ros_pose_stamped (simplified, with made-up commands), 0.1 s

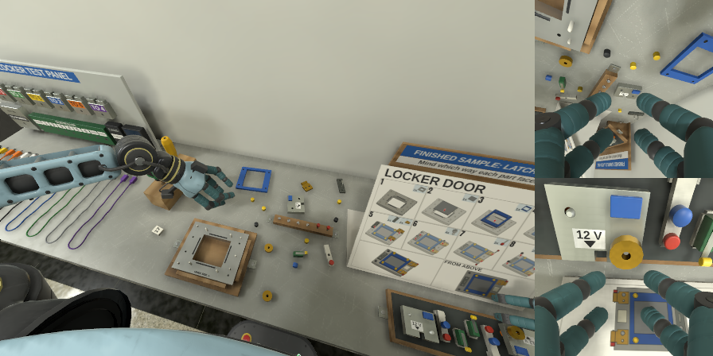R 329 -494 62, 28 2 -96, -7 100 0, 32, tips 18 -23 131, 19 25 131, -19 23 131, -19 -23 131. L 410 209 160, 29 -57 -77, 89 46 0, 21, tips 19 18 131, 19 -19 131, -19 -18 131, -19 18 131. Base. Camera 128 18 613, 61 16 -77, 25 -97 0
right_pose: {position: {x: 0.3289, y: -0.4945, z: 0.0624}, orientation: {x: -0.033, y: 0.989, z: 0.005, w: 0.143}}
right_gripper: {position: 0.0315}
right_thumb: {thumb_x: 0.0185, thumb_y: -0.0230, thumb_z: 0.1308}
right_index: {index_x: 0.0186, index_y: 0.0247, index_z: 0.1314}
right_middle: {middle_x: -0.0186, middle_y: 0.0233, middle_z: 0.1311}
right_ring: {ring_x: -0.0186, ring_y: -0.0228, ring_z: 0.1309}
left_pose: {position: {x: 0.4104, y: 0.2086, z: 0.1600}, orientation: {x: 0.488, y: 0.804, z: -0.177, w: 0.290}}
left_gripper: {position: 0.0205}
left_thumb: {thumb_x: 0.0185, thumb_y: 0.0182, thumb_z: 0.1310}
left_index: {index_x: 0.0186, index_y: -0.0185, index_z: 0.1314}
left_middle: {middle_x: -0.0186, middle_y: -0.0176, middle_z: 0.1312}
left_ring: {ring_x: -0.0186, ring_y: 0.0176, ring_z: 0.1312}
base: {forward: 0.0000, left: 0.0000, turn_left: 0.000}

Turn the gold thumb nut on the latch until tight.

right_pose: {position: {x: 0.3070, y: -0.4762, z: 0.0625}, orientation: {x: -0.041, y: 0.989, z: 0.007, w: 0.142}}
right_gripper: {position: 0.0293}
right_thumb: {thumb_x: 0.0184, thumb_y: -0.0227, thumb_z: 0.1308}
right_index: {index_x: 0.0186, index_y: 0.0227, index_z: 0.1313}
right_middle: {middle_x: -0.0186, middle_y: 0.0234, middle_z: 0.1310}
right_ring: {ring_x: -0.0186, ring_y: -0.0226, ring_z: 0.1307}
left_pose: {position: {x: 0.4097, y: 0.2087, z: 0.1605}, orientation: {x: 0.488, y: 0.804, z: -0.177, w: 0.291}}
left_gripper: {position: 0.0207}
left_thumb: {thumb_x: 0.0185, thumb_y: 0.0183, thumb_z: 0.1309}
left_index: {index_x: 0.0186, index_y: -0.0185, index_z: 0.1311}
left_middle: {middle_x: -0.0186, middle_y: -0.0179, middle_z: 0.1313}
left_ring: {ring_x: -0.0186, ring_y: 0.0179, ring_z: 0.1313}
base: {forward: 0.0003, left: -0.0002, turn_left: 0.000}
